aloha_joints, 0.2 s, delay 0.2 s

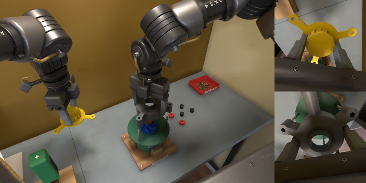R joints 130 -5 -105 96 -66 37 70, 436 42 1015, 0 -1 -100, -83 -56 0, 87. L joints 136 30 -130 103 -68 35 40, 516 283 1019, 0 0 -100, 90 -43 0, 55. Torso joints 626. Camera 70 231 1432, 71 -29 -65, -41 -91 -4
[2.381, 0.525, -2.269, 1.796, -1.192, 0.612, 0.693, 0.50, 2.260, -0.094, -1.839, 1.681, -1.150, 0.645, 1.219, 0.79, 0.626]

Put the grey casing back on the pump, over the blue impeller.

[2.382, 0.527, -2.270, 1.797, -1.192, 0.612, 0.691, 0.41, 2.222, -0.105, -1.851, 1.688, -1.131, 0.601, 1.236, 0.70, 0.626]
